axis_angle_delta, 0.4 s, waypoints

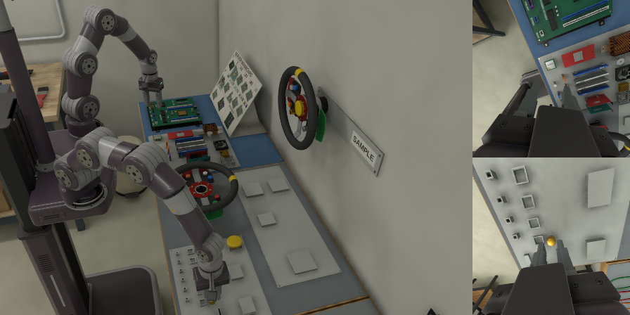R 385 -511 907, 1 0 -100, 100 1 1, 24. L 334 391 1063, 1 0 -100, 87 -50 1, 46. Base. Camera 247 -1178 1951, 23 76 -61, 96 -28 2

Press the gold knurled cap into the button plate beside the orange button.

right position: 0.1 0.2 -0.1; rotation: -0.94 -0.23 0.24 0.1
left position: 0.0 0.0 0.0
base: 0.0 0.0 0.0
